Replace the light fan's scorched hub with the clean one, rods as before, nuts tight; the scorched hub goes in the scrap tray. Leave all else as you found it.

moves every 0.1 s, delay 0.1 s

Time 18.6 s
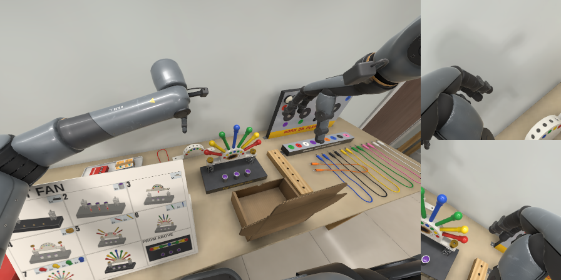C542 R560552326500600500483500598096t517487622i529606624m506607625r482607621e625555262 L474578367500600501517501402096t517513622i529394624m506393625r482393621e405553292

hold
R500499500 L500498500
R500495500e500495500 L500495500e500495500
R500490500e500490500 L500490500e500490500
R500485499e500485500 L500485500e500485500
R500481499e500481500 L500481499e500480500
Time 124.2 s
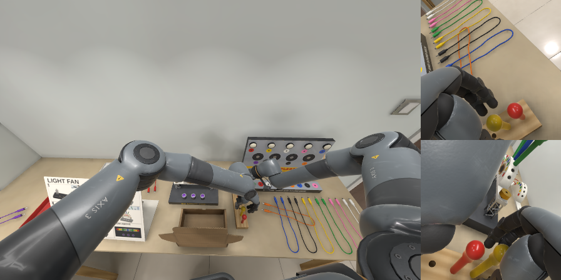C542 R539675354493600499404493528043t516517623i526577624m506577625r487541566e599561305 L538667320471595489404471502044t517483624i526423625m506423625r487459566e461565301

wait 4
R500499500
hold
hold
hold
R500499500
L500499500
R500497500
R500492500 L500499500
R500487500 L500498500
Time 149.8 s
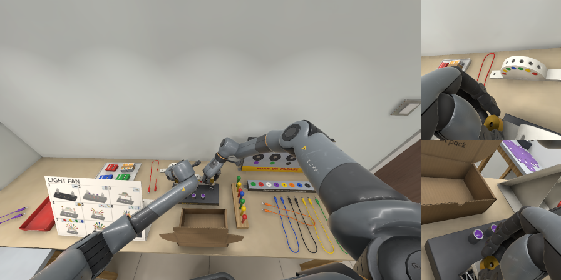C542 R503667358500600500416500446015t516530622i525560624m506564624r486543557e563565321 L455668359500600501577500436017t516471623i525438624m506438624r486457556e424614267

Rt501500500i500499500m500499500 Lt499500500i500501500m500500501
Rt500499500i500501500m500501500 Lt499501500i500499500m500499500
Rt500498500i500501500m500501500 L503500500t500501500i500499500m500499500
Rt500498500i500502500m500501500 Lt500502500i500498500m500498499
Rt500497500i500503500m500502500 Lt501503500i500497500m500498499
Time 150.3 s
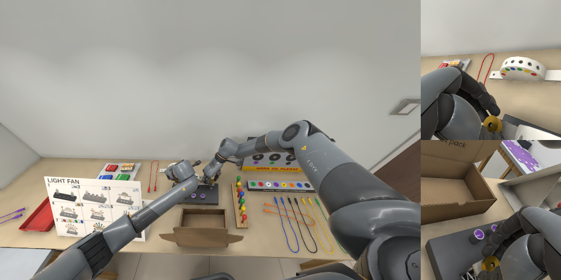C542 R503667357500600500416500446021t516528623i525563624m506568625r486543557e563565321 L455668359500600501577501436022t515473623i525436625m506434625r486457556e424614267

R500500500t501492500i501510500m500508499r500499504 L500501499t501508500i501491500m500493499r500501504
Rt501488500i501514500m500514499r500499505 L500501499t501512500i501486500m500486499r500502506
Rt501489501i501513501r500499505 Lt501510500m500486499r500503507
Rm500505500r500499505 Lt501506500m500493500r500501506
Ri500503500r500499504 Lr500500504
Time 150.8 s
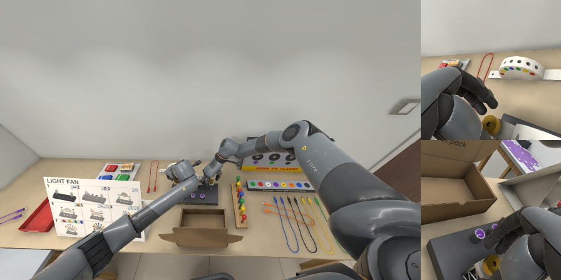C542 R503668357500600500416500446048t517515623i526578625m506581624r487542563e562565321 L455668359500600500577500436048t516485624i526422625m506419624r487460564e424614267

R499500500m500498500r500499504 L499500499500499500500m500502501r500499503
R499500500e502504499 Lr500500502
Re503505499 L500500500500500500500m500501500
R501498500 L500498500
R500494500m500499501 L500495500
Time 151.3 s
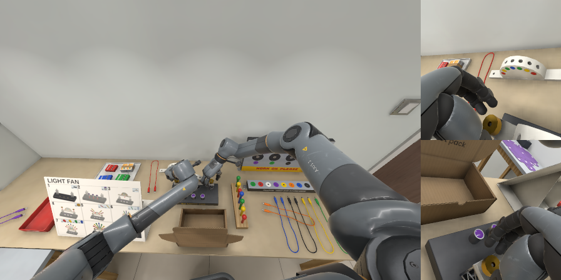C542 R503667357500600500416500446048t517514624i526579624m506580624r487541566e563565321 L455667359500600500577500437048t516486624i526421625m506421625r487460567e424614267

R500490500 L500491500
R500487500 L500487500
R499487501500513500500 L499487499500513500500
R496492502500537500500 L497491499500537500500
R496496502500554500500 L496496498500554499500e447483482
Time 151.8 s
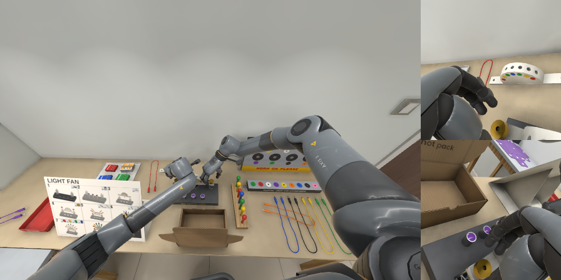C542 R502662358500600500405500469048t517514624i526579624m506579625r487541566e570559320 L454662359500600500559500419048t516486624i526421625m506421624r487460567e416612264

R497496500501559500500 L497498498500559499500e447474486
R498497499501559500500 L499499498500560499500
R500499500500558500500 L500500499500559499500
R501501500500554499500 L500500501500554498500
R501501500501546499500 L499499502500546498500
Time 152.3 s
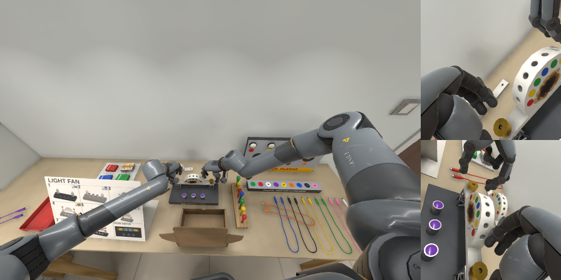C542 R502661358500600500427500568048t517514624i526579624m506579625r487541566e582556317 L454662358499600500457499410048t517486624i526421625m506421624r487460567e395595264

R500501499501540499500 L498499501500540499500
R500500499500538500500 L498499501500537499500
R500500499500537500500 L499499501500537499500
R500501500501537499500e481512506 L501499500499538499500
R499501500501538499500 L501499500499539499500
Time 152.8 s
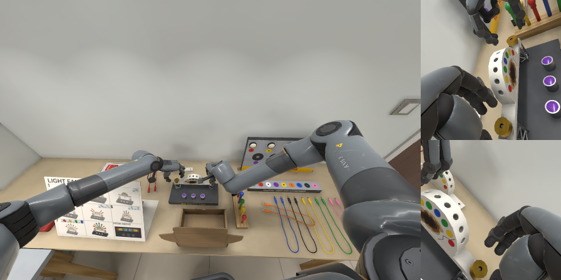C542 R502661358499600500490500600048t517514624i526579624m506579625r487541566e578562318 L453662358499600500408499460048t517486624i526421625m506421624r487460567e395582276

R498500501500545499500e471518506 L501499500499546499500
R499501500500550499500 L501499500499550499500
R499501499500534499500 L502498500499535499500
R500501498500514499500 L502499499
R500500499500503499500
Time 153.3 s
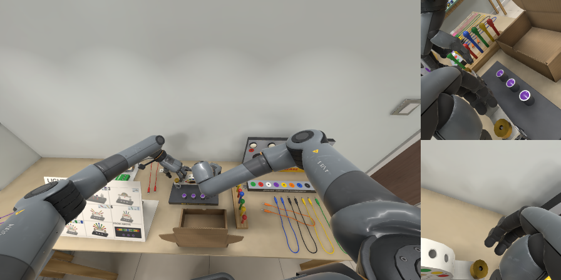C542 R501662357500600500552500586048t517514624i526579624m506579625r487541566e567571318 L453662358500600500403500523048t517486624i526421625m506421624r487460567e410584287

L501499499500500500500
hold
R500500500
hold
L500500500
